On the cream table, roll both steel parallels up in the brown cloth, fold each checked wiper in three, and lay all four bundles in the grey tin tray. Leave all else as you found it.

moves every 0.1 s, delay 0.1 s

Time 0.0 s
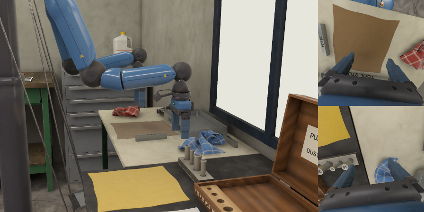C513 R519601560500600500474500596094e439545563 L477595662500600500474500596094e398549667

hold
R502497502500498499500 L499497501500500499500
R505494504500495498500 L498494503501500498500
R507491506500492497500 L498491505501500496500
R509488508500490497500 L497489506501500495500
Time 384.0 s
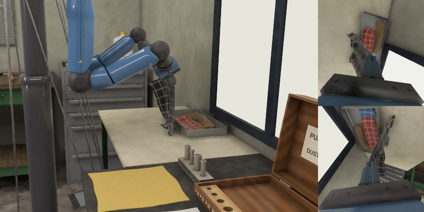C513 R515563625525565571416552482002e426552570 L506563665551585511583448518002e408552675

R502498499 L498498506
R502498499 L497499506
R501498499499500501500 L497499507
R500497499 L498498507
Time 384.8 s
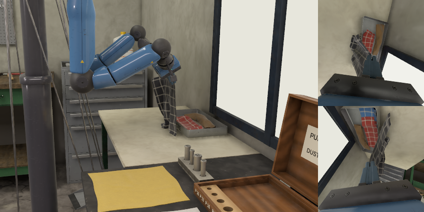C513 R515561625523566571416550481002e428552570 L505561670550586511584449519002e409552675

R501497499 L498498506
R501497500499500501500 L498498506
R501498500 L498498507501499501500
R501499499 L498499507
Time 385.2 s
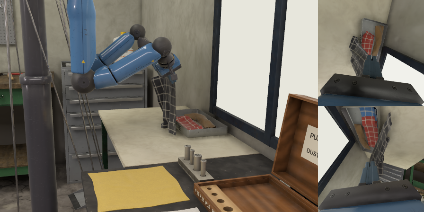C513 R515560625523566571416550480002e429552571 L504560672550586511584449519002e408552675

R501498499 L498499506
L498499504
hold
hold
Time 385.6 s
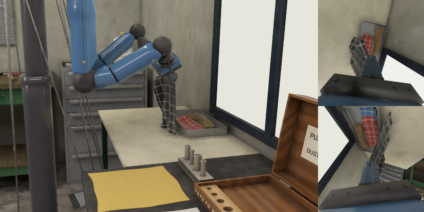C513 R515559625523567571416550480002e430552571 L504559674549586512584450519002e408552675

hold
hold
hold
hold
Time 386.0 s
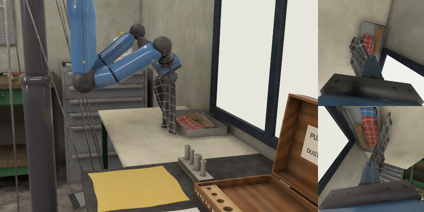C513 R515559625523567571416550480002e430552571 L504559674549586512584450519002e408552675

hold
L499499500500500500490
hold
L500500501
hold
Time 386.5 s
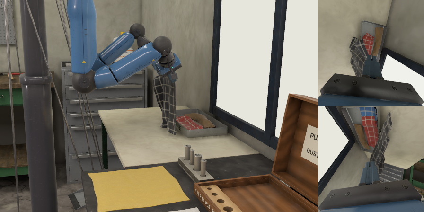C513 R515559625523567571416550480002e430552571 L503559674549586512584450519002e408552675

hold
hold
hold
hold
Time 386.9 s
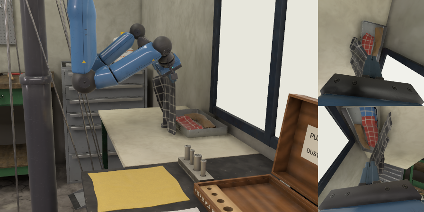C513 R515559625523567571416550480002e430552571 L504559674549586512584450519001e408552675

hold
hold
hold
hold
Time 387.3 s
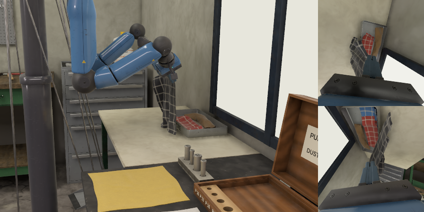C513 R515559625523567571416550480002e430552571 L504559674549586512584450519001e408552675

hold
hold
hold
hold
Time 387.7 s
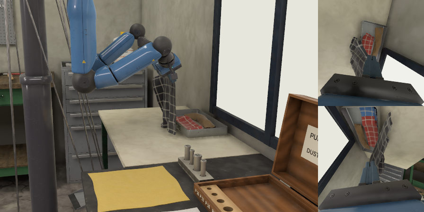C513 R515559625523567571416550480002e430552571 L504559674549586512584450519001e408552675

hold
R501497500499501499500 L500503500497498500500
R501495501497502499500 L500507499493497499500
R500493502496503498500 L500510498491497498500
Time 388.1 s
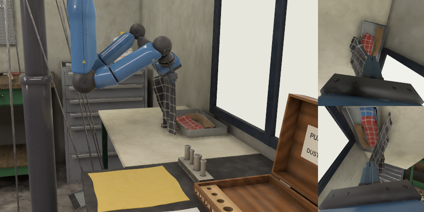C513 R515559625523567571416550480002e430552571 L504560674549587510584450521001e408552675

R500491502496503497500 L500512497489497497500
R500490503496503497500 L500513497487496497500
R500490503495503497500 L500513496486496497500
R500490503495503497500 L500513496486496496500
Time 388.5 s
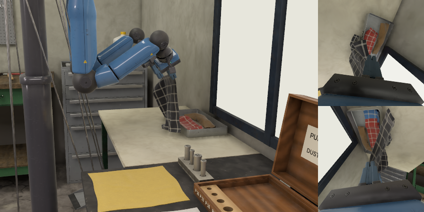C513 R515556626528570566417552481002e430552571 L504564673551586500581452532001e403552676

R500489503495503497500 L501512496486496496500
R500489503495503497500 L501512495486496497500
R500490503495504497500 L502511494487496497500
R500490503495504497500 L502511492487496497500
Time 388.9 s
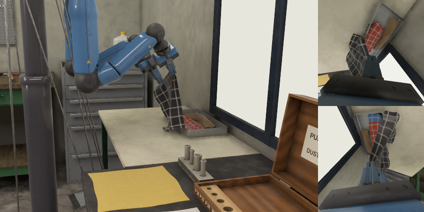C513 R516551628535574558418554480002e433552571 L504570670556581483576458549001e397552675

R500489503495504497500 L503511490486496496500
R500489503495504497500 L503511489485496496500
R500489504495503497500 L504510487485496496500
R500489503495503497500 L504508487486496497500
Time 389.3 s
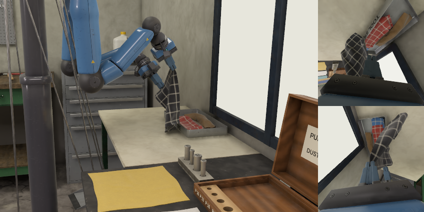C513 R516546629542576549419556481002e436552572 L506575666561573470571467562001e393551674

R499489503495504497500 L504506487487496497500
R499489503496504497500 L504504487487496497500
R500489503496503497500 L503502487486496497500
R500489503495504497500 L503501487486496497500
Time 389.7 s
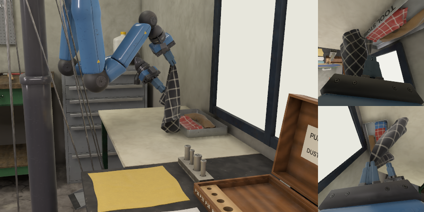C513 R516541630548578541421558482002e440552575 L507578660566563459566478572001e390551673

R500489503495504497500 L504500486486496497500
R500490503496503497500 L504500486487496496500
R500490502496503497500 L504500488488496497500
R499491501497503498500 L503499490490497498500
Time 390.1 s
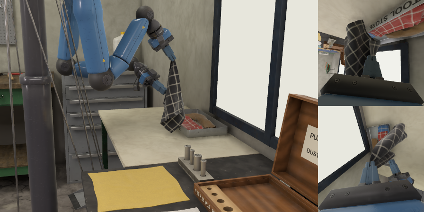C513 R516537632553578533422560482002e444551580 L509579654571550451560492580001e387550673

R499493501498502498500 L502500492493498498500
R500497501499501499500 L500501496496499499500
hold
L500500500
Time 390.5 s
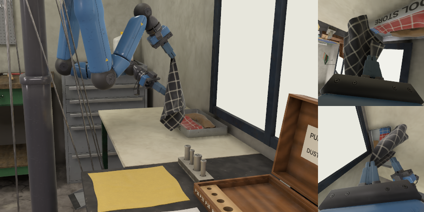C513 R515534632556578528423561482002e446551582 L510578651574543448557500582001e387550674

L500500500
hold
hold
hold
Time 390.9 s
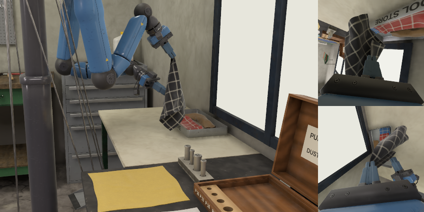C513 R516534632556578528423561482002e446551582 L510578650574542448557500582001e387550674

hold
hold
hold
hold
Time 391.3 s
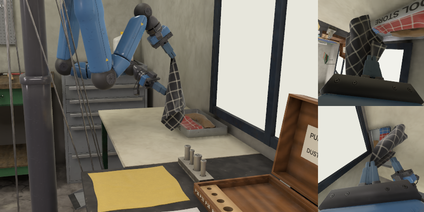C513 R516534632556578528423561482002e446551582 L510578650574542448557500582001e387550674

hold
hold
hold
hold
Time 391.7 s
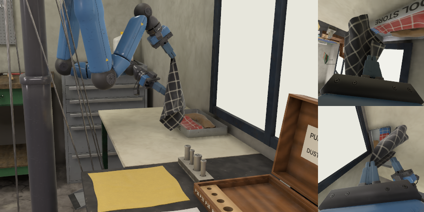C513 R516534632556578528423561482002e446551582 L510578650574542448557500582001e387550674

hold
hold
hold
hold
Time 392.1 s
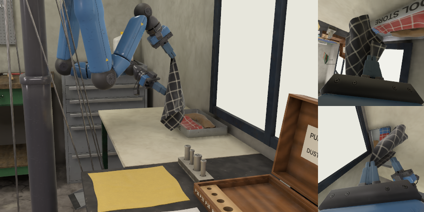C513 R516534632556578528423561482002e446551582 L510578650574542448557500582001e387550674

hold
hold
hold
hold
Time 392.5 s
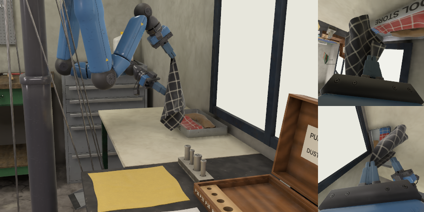C513 R516534632556578528423561482002e446551582 L510578650574542448557500582001e387550674

hold
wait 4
L500500500500500500519
hold
hold
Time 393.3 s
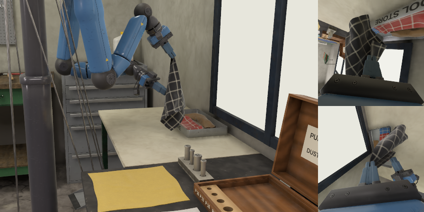C513 R516534632556578528423561482002e446551582 L510578650574542448557500582001e387550674

hold
hold
hold
hold
